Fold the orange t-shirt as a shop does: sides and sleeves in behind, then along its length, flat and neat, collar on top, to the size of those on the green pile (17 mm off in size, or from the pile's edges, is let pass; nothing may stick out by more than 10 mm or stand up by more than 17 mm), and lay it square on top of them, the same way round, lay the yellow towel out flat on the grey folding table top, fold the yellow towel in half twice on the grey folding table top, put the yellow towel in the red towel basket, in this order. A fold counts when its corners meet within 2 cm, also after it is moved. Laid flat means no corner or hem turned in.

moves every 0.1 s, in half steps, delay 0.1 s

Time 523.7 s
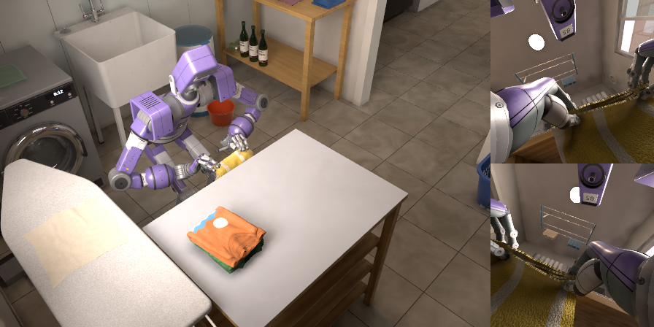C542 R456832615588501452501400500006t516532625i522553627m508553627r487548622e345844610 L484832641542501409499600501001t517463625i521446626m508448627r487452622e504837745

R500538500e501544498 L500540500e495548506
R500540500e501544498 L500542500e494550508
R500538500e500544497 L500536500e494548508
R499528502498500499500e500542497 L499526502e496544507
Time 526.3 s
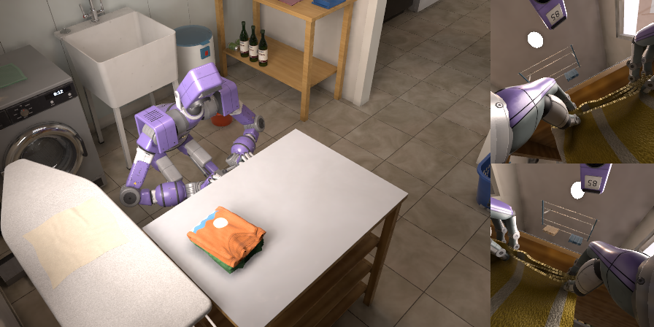C542 R470845596588500452500400500006t516532625i522553627m508553627r487548622e355862602 L497845622556500417500600500001t517463625i521446626m508448627r487452622e499865732

R523502469 L523500469500494500500
R523502469 L521502468500492500500
R524500468 L522502467502492501500
R522500467 L524500468500492500500
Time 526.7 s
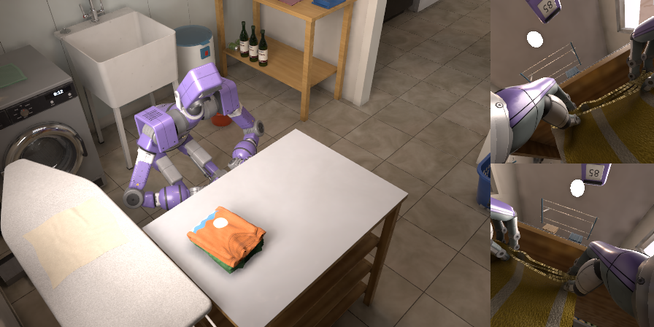C542 R475846589588500452500400500006t516532625i522553627m508553627r487548622e359863600 L502846615560500420500600500001t517463625i521446626m508448627r487452622e498868725

R523502469 L523502469500492500500
R524500468 L522502467500494500500
R523500469 L520500470500494500500e504502467
R512500482 L512500482
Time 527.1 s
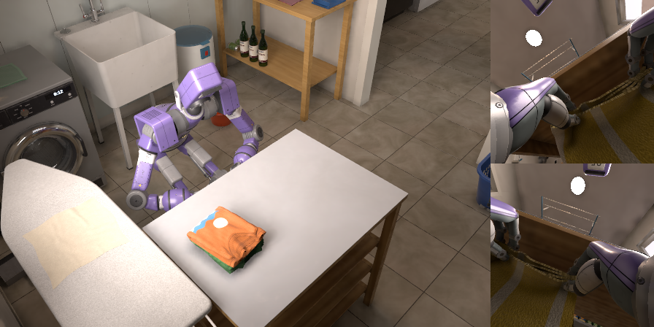C542 R480846582588500452500400500006t516532625i522553627m508553627r487548622e364863598 L508846608564500423500600500001t517463625i521446626m508448627r487452622e497870718

hold
R500500500 L500500500
hold
hold
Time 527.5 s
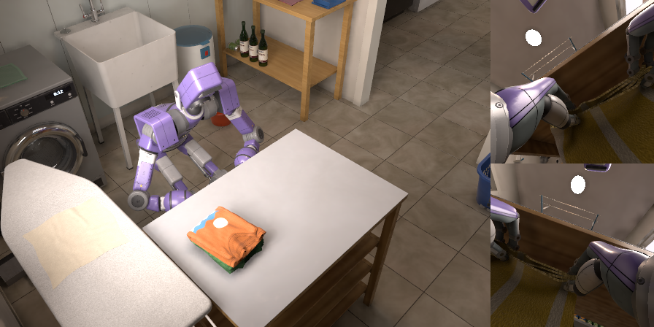C542 R482846580588500452500400500006t516532625i522553627m508553627r487548622e366863597 L509846606566500425500600500001t517463625i521446626m508448627r487452622e497870715

hold
R499498502 L500498500
R499498502498500499500e498510496 Le503514500
Re498520493 Le506524499
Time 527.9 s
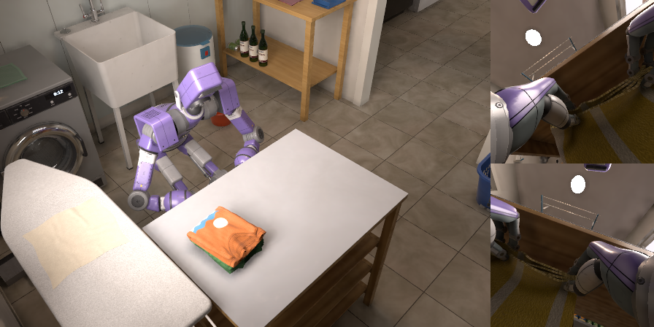C542 R482846580588500452500400500006t516532625i522553627m508553627r487548622e366863597 L509846606566500424500600500001t517463625i521446626m508448627r487452622e497870715

Re499526492 Le507528498
R500496500e499528492 Le507532498
Re499534492 Le507538495
Re499536492 Le508540494
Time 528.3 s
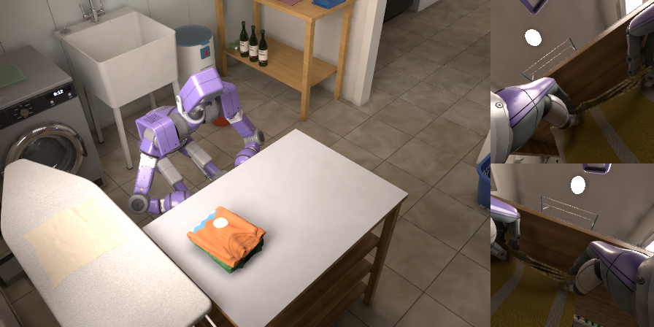C542 R482846580588500452500400500006t516532625i522553627m508553627r487548622e365868595 L509846606566500424500600500001t517463625i521446626m508448627r487452622e499876715

Re500538490 Le509540492
Re503538490 Le508542491
Re503538490 Le508542491
Re505538491 Le507540488
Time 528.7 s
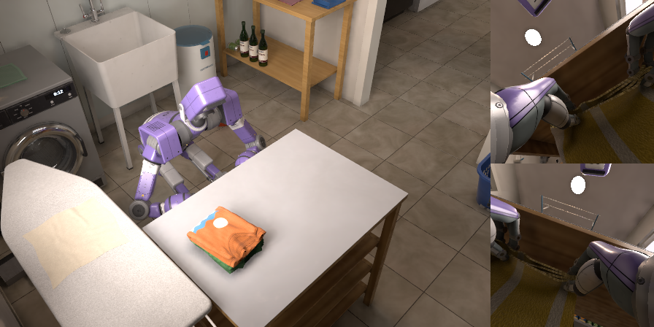C542 R482846580588500452500400500006t516532625i522553627m508553627r487548622e366876593 L509846606566500425500600500001t517463625i521446626m508448627r487452622e500885713

R500500500e505534491 Le507536488
Re505532491 Le507534488
Re506526492 L502500501e506528489
R500500500e505520494 Le504520493
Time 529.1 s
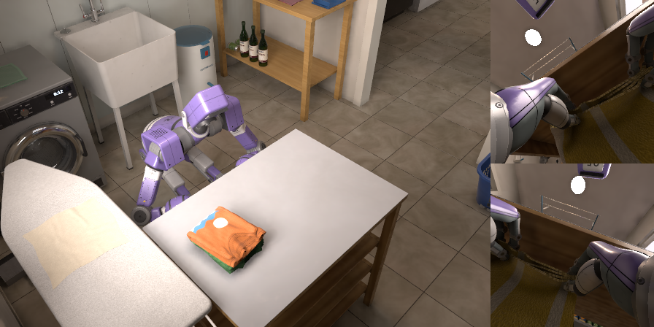C542 R482846580588500452500400500006t516532625i522553627m508553627r487548622e367884591 L509846606566500424500600500001t517463625i521446626m508448627r487452622e502893710

Re504514495 L500500500e502514494
Le502510494
L500502500
hold
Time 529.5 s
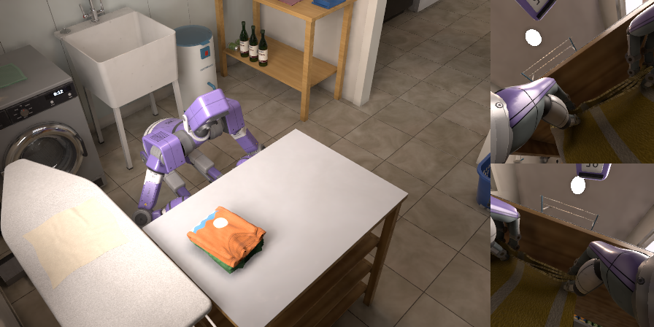C542 R482846580588500452500400500006t516532625i522553627m508553627r487548622e367888590 L509846606566500425500600500001t517463625i521446626m508448627r487452622e503897709

hold
hold
hold
hold
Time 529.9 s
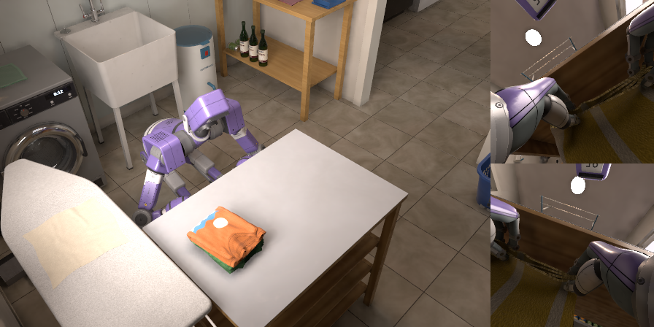C542 R482846580588499452500400500006t516532625i522553627m508553627r487548622e368888590 L509846606566500424500600500001t517463625i521446626m508448627r487452622e503897709

hold
hold
hold
hold
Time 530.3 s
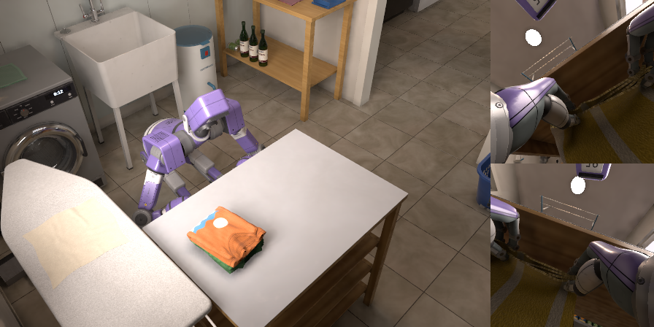C542 R482846580588499452500400500006t516532625i522553627m508553627r487548622e367888590 L509846606566500425500600500001t517463625i521446626m508448627r487452622e503897709

R510500490 L510500490
R521500481 L521500481
R525500476502500501500 L525500476502500501500
R523500478 L523498478
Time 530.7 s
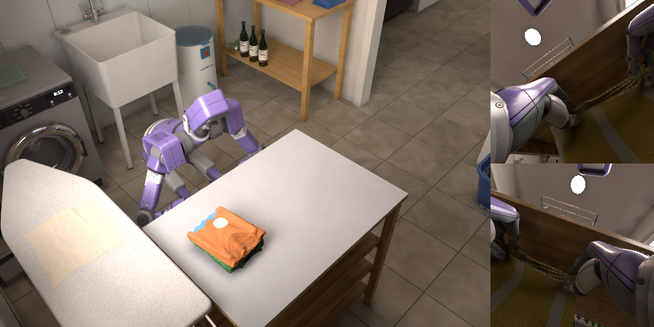C542 R485846577588500452500400500006t516532625i522553627m509553627r487548622e370888590 L512846603566500425500600500001t517463625i521446626m508448627r487452622e503897708

R523500478 L523500478
R523500478 L523500478
R522498476 L523500478
R522498476502500501500 L523500478502498501500
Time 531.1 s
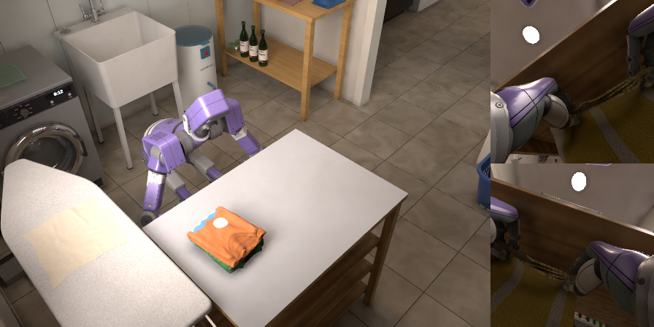C542 R490846572588500452500400499006t516532625i522553627m508553627r487548622e375889588 L517846598566501425499600500001t517463625i521446626m508448627r487452622e505896704

R523500478 L523498478e514492483
R523500478 L523500478
R523500478e521496486 L525500479
R523500478 L523500478502500501500
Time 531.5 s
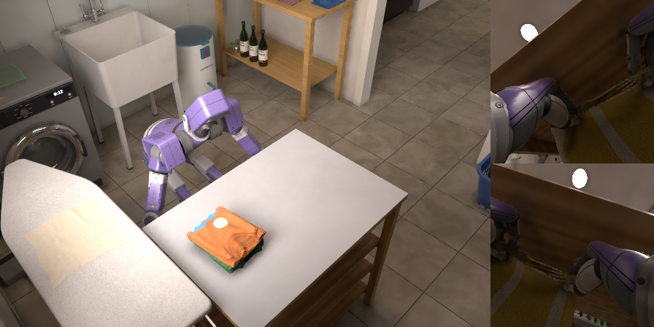C542 R495846567588501452501400499006t516532625i522553627m508553627r487548622e380889586 L523846593566502425499600501001t517463625i521447626m508448627r487452622e507894700

R523500478502500501500 L523500478
R523500478 L523500478
R523498478 L525498479
R522500476 L523500478
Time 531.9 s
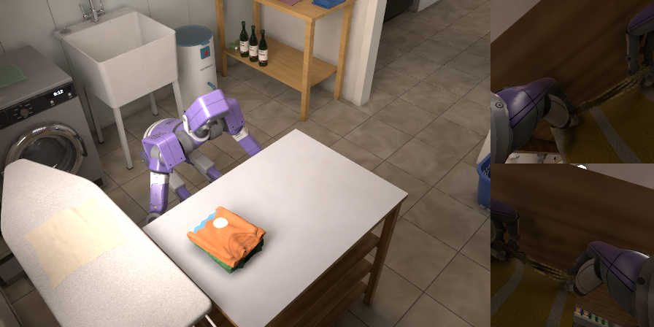C542 R501846562588502452501400498006t516532625i522553627m508553627r487548622e385888584 L528846588566502425498600502001t517463625i521447626m508448627r487452622e509893696

R522500476 L523500478502500501500
R523500478502500501500 L523500478
R523498478 L523500478
R523500478 L523500478502500501500e513486485
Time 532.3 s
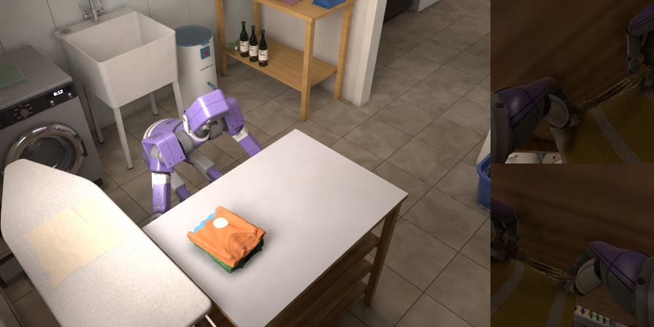C542 R506846557588503452502400497006t516532625i522553627m508553627r487548622e390888583 L533846583566503425498600502001t517463625i521447626m508448627r487452622e510892692

R524500481500502503500 L524500481503500503500
R521502484503500505500 L524500483505500504500
R521502484506500505500 L521502484505500504500
R521502484506500505500 L521502484505500504500
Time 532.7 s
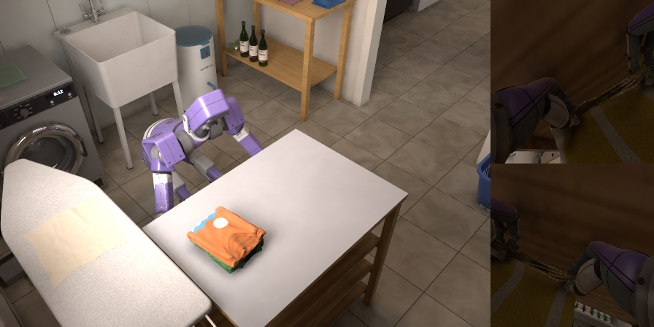C542 R511846553588506452504400496006t516532625i522553627m508553627r487548622e395886582 L538846579566506425496600505001t517463625i521447626m508448627r487452622e512890689

R521500484505500504500e518492491 L523502485506500505500
R518500484505500504500e516490490 L521502486506500505500
R521502484505500504500 L520502485505500504500
R521502484506500505500 L521502484505500504500
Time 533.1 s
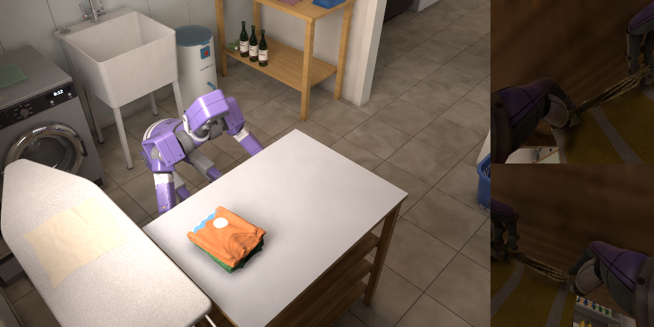C542 R515846549587511452507401492006t516532625i522553626m508553627r487548622e399885580 L543847576566512426492599509001t517463625i521447626m508448627r487452622e514888686

R520502485505500507500 L521502484506500505500
R520502485503500505500 L521502484506500505500
R521502484505500504500 L521502484503500505500
R520502485505502504500 L520500485503500505500
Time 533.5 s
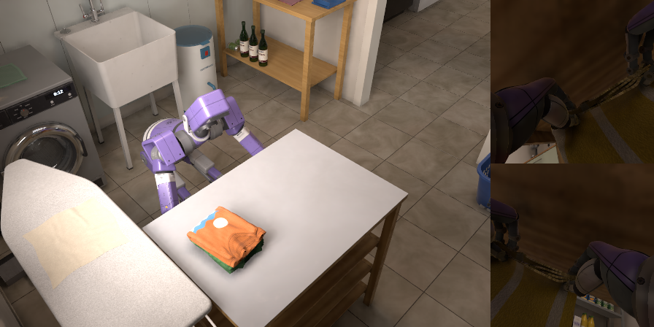C542 R520847546587516453511401488006t516532625i522553626m508553627r487548622e403883579 L548848572565517426489599513001t517463625i521447626m508448627r487452622e515886683

R512502492 L512500492503500503500
R503500497502500501500
L500500500
hold
